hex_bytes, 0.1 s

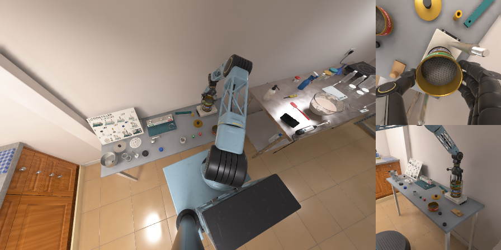R 228 1004 936, 0 100 0, -70 0 72, 100, tips 0 -61 178, 30 55 179, 0 63 179, -30 55 179. Camera 1201, 0 85 52, 100 0 0

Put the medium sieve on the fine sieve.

7FC805803800800800704800800800800800800800800800800800800
